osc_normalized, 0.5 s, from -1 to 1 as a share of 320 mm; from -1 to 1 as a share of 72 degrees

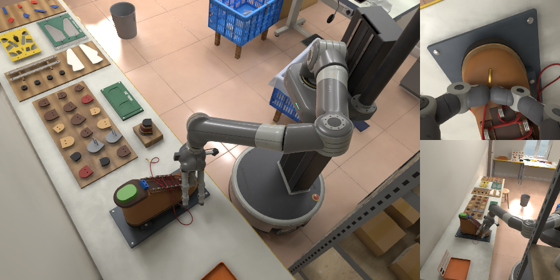R 629 227 77, 21 10 -97, -8 99 9, 0, tips 0 -11 158, 30 120 162, 0 8 160, -30 119 162. Base. Camera 701 771 1128, -16 -55 -82, -98 21 5

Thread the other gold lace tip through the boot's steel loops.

[0.034, -0.110, 0.135, 0.038, -0.021, -0.074, 1.00, 0.000, 0.000, 0.000, 0.000, -0.019, 0.011, 0.000, 0.000, 0.000, 0.000, -0.025, 0.020, 0.000, 0.000, 0.000]
